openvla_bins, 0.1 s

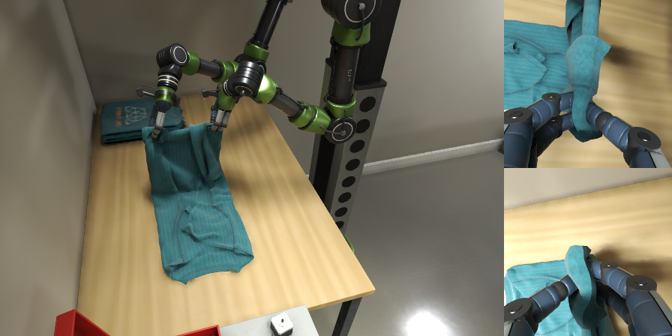R -306 -111 1113, -37 85 38, -27 -49 83, 2, tips 0 -15 144, 12 4 147, -12 5 146. L -127 -140 1154, -43 69 58, -27 -71 65, 1, tips 0 3 145, 12 -17 146, -12 -14 146. Base. Camera 1716, 1 -77 -64

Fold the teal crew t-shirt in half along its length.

129 128 121 126 128 132 0 128 128 128 128 128 128 128 128 128 129 128 122 128 127 130 0 128 128 128 128 128 128 128 128 128 128 128 128
